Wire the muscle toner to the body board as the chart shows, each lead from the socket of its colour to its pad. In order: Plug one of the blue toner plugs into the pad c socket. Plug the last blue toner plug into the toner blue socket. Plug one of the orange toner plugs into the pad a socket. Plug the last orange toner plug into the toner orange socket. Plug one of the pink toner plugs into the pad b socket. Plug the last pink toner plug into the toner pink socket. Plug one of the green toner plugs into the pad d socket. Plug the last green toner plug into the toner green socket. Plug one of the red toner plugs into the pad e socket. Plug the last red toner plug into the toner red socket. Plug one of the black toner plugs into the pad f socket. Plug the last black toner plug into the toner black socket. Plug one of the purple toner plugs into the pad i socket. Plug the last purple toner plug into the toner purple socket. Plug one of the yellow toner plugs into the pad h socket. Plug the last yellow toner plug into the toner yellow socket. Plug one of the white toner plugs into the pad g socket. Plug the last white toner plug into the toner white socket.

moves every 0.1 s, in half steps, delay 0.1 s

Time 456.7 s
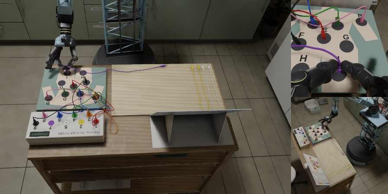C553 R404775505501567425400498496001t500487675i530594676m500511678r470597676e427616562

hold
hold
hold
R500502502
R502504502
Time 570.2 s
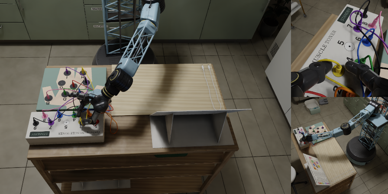C553 R439769416433567470456496590023t500474676i530625657m500521678r470623658e522689541

R504496501t500504500m500496500
R509490505t500506500
R518480509t500503500m500500501
R524472512t500504499i500498502m500496499r500502498
R533462519500500498500t500502500i500500501m500499500r500503497
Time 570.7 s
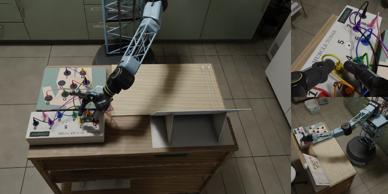C553 R443765417433567470456496590015t500479676i530625657m500518678r470622660e527685543

R542454523500498498500t500502499m500497499r500502498
R552452530500496498500t500505499i500496503m500494498r500501499
R561458537502494498500t500501500i500499500m500500501r500505496e575450536
R570470543503490495500i500502498m500501501e577446540
R575482551505486493500i500503497r500504496
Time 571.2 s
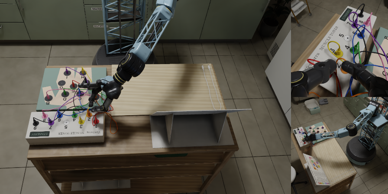C553 R458754426437570465450498586009t500482675i530619662m500515678r470624658e546671551

R582492554505484493500r500501499
R586502555507482493500i500505496m500501500
R588506557509480492500i500505496
R586506557509478490500
R586506557509478490500i500504496
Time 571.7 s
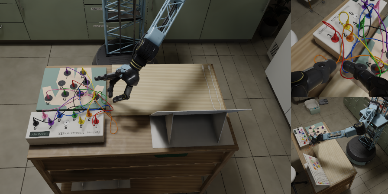C553 R480754439448575459436497577011t500482676i530622660m500516678r470625657e559655561

R588506557509480492500
R588506557511480492500
R588506557511478492500
R586506555511478492500
R588508555511478492500
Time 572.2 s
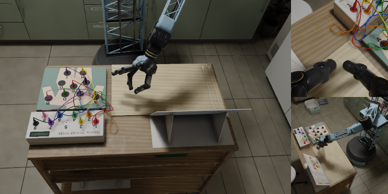C553 R507756456464582456420497559011t500482676i530625657m500516678r470625657e566630573

R588506555511480494500
R586506555511480494500
R588506555513480494500
R588506555513480494500
R588506555513480494500
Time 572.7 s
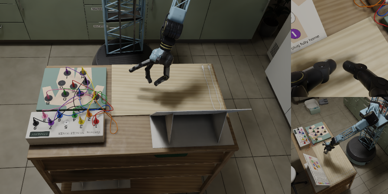C553 R532758471477588459409496542011t500482676i530625657m500516678r470625657e567618582

R588506555513480494500
R588506553513482496500
R588506553515482495500
R590506554515482495500
R588506553515482495500
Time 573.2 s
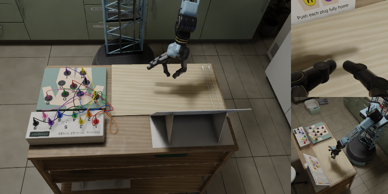C553 R555759484486593466404496526011t500482676i530625657m500516678r470625657e569613588

R588508553517482495500
R590506552517482495500
R588506553517482495500
R590506554517484495500
R590506552517484495500
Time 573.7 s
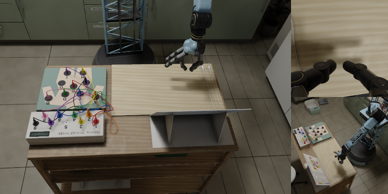C553 R579761499495598478400497509011t500482676i530625657m500516678r470625657e572611593

R588508553517484495500
R583512549518486497500
R580518546516486497500
R574528543513490496500
R563536538512494496500
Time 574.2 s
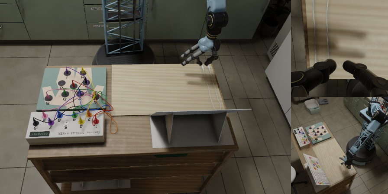C553 R603765513499600493400499495011t500482676i530625657m500516678r470625657e576614596

R552544530510496498500
R545550525508498499500
R534546521504502499500
R525538516
R516526512
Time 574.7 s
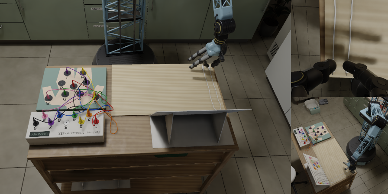C553 R616777520500600500400500494011t500482676i530625657m500516678r470625657e582625595

R511516506
R505508503
hold
hold
hold
R500508502t500503500m500496500
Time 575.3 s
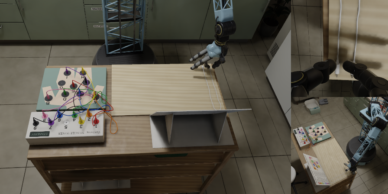C553 R618780521500600499400500494011t500482676i530625657m500516678r470625657e584629595

R501516504t500502500i500499501m500496499r500499501
R503526504t500501500i500501500m500499500r500499500
R502530502m500499500r500499500
R501528504t500503499i500498502m500495498r500498501
R499518506t500501500i500499501m500499500r500502499
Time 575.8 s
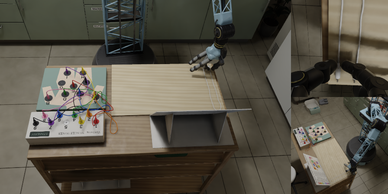C553 R618787522500600500400500494006t500484675i530624658m500513678r470623658e585634594

R498508514m500498499r500501500
R498502525t500503499i500499501m500495499r500497503
R498502535t500506498i500494505m500491497r500493506
R498502537t500503499i500490508m500495498r500493506
R496500537t500503499i500491507r500492506
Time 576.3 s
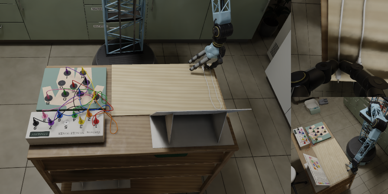C553 R618788528501600499400501494000t500487675i530620661m500508676r470620661e585632596

R496500537t500501500i500493505m500499500r500492506
R498500535i500495503
R497500531m500500501r500495503
R498502523t500500501r500498501
R499502516i500501499r500501499
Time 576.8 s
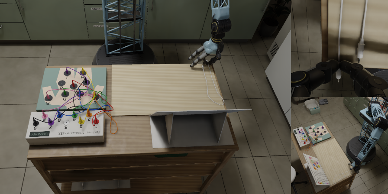C553 R618788537500600499400500494000t500487675i530610668m500509677r470610668e587627601

Rt500500499i500501500r500502499
R499502504t500500499
Rt500499500m500501500
Rt500498500
Rt500498500i500499500m500502499
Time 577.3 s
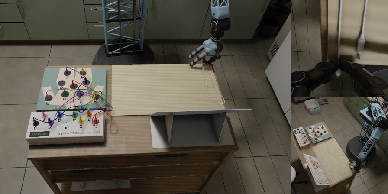C553 R617788539500600499400500494000t500487675i530612667m500509677r470612667e587627602

Rt500495500m500504499
Rt500490501i500504497m500509500r500504497
Rt500488501i500509493m500509501r500508494
Rt500488502i500511492r500510492
Rt500490502i500509493r500508493
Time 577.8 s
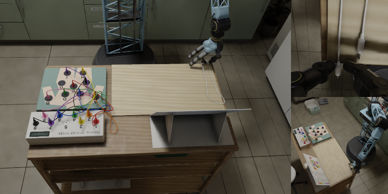C553 R617788539500600499400500494017t500478675i530618662m500519677r470619662e587627602

Rt500492502i500506495m500502501r500505495
Rt500498501i500503497r500504497
Rt500504499i500501499m500497499r500501499
Rt500508498i500499501m500492498r500495504
Rt500509497i500498502m500490496r500493506
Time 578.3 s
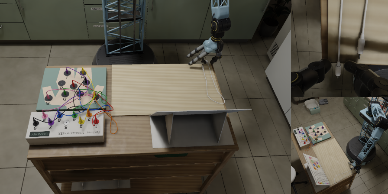C553 R617788539500600499400500494019t500475676i530621660m500517677r470623658e587627602

R501500506t500505498i500499501m500495498r500496503
R500500512t500500501i500502498m500505501r500502498
R497500521t500497501i500504496m500511503r500506495
R498502525i500504496m500510503
R499506520i500505496
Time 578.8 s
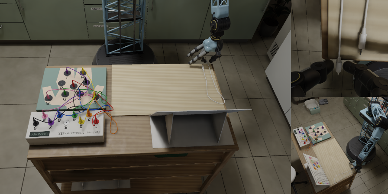C553 R617789543500600499400500494020t500476675i530620661m500520677r470624657e587626604

R500510512
R499512504
R498508500
R500504500
hold
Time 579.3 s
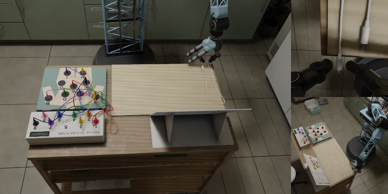C553 R617791544500600499400500494023t500475675i530625657m500522678r470625657e588627604

Rt500503500m500497500
Rt500504500m500496500
Rm500495500
Rt500504500m500495500
Rt500504500m500495500
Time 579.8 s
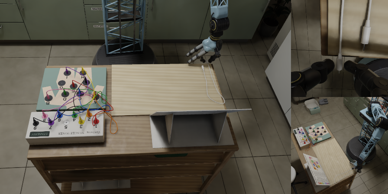C553 R617791544500600499400500494016t500479675i530625657m500518678r470625657e588627604

Rt500504500m500495500
Rt500504500m500495500
Rt500501500m500499500
Rt500501499i500499501m500496498r500499501
Rt500504498i500496504m500491496r500493506
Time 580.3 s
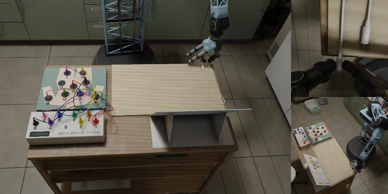C553 R617791544500600499400500494009t500482676i530625657m500514678r470625657e588627604

Rt500507497i500493506m500488495
Ri500491507r500493506
R499500504i500490508r500492506
R498502511496502501500i500493505r500492506
R499506518488504502500i500496502r500492506
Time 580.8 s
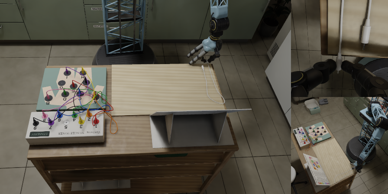C553 R617791545500600499400500494007t500482675i530611668m500512678r470615665e588627604

R501510530482506503500i500497502r500492505
R502516534478508502500i500495503r500492505
R499520529476508502500i500493504r500493504
R500526524474508504500i500496503r500493504
R501530518474508504500i500496502r500494503
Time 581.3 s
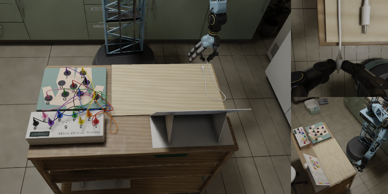C553 R617795551497598482400497500007t500482675i530605672m500512677r470604672e595628619

R501534516474508504500
R500534514472510505500i500502498r500496502
R502530514476508502500
R504522512482504501500r500497501
R498514502488502502500t500503499i500504498m500495498r500499500
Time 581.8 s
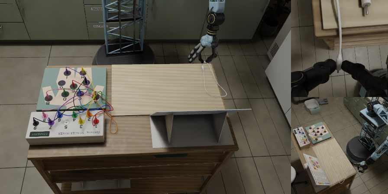C553 R618804555492591460401495509007t500482675i530600675m500512677r470597676e607647648

R500506502494502501500t500500501i500498501m500499500r500502499
Rt500499500m500501500
R498500500
Rt500499499m500501499
Rt500498500i500502499m500502500r500502499
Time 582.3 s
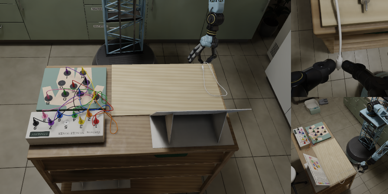C553 R618805555491590458401495510009t500481675i530598676m500514678r470599675e608650652

Rt500495500i500506496m500506500r500507496
Rt500496500i500511494r500510494
Rt500498500i500514491r500516490
Ri500515490r500516489
R499496496i500512491r500514490
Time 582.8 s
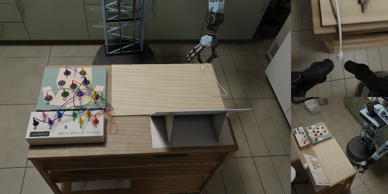C553 R618805555491590458401495510019t500477675i530613667m500520678r470614665e608650652

R501492492i500508493r500509493
R502486486i500505496r500505495
R500478478i500509492r500502498
R500478478i500509492r500502498
R499482482i500505496r500505496
